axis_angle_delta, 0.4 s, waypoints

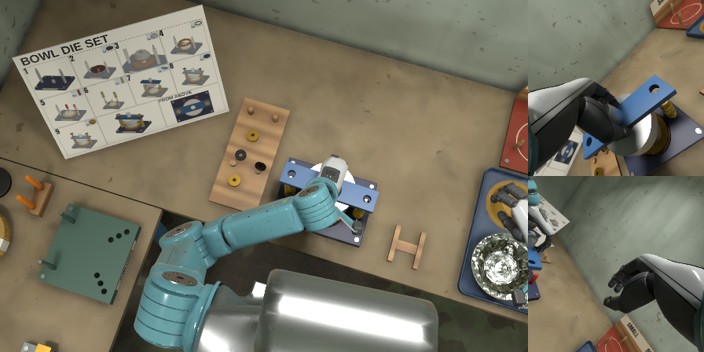R 412 -256 312, 40 31 -86, 71 48 51, 19, tips 15 30 125, 23 64 125, 6 64 125. L 395 60 172, -1 0 -100, -100 2 1, 41, tips 13 -19 124, 19 -75 125, 4 -75 126. Base. Camera 18 75 1489, 26 9 -96, 30 -95 -1

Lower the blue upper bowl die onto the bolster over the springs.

right position: 0.0 0.0 0.0; gripper: 1.9; thumb: 0.0 0.0 0.0; index: 0.0 0.0 0.0; middle: 0.0 -0.1 0.0
left position: 0.0 0.1 -0.6; rotation: 0.83 -0.54 0.12 0.1; gripper: 2.7; thumb: 0.6 -4.6 -2.0; index: 0.1 3.2 -1.1; middle: 0.0 1.9 -0.6
base: 0.0 0.0 0.0
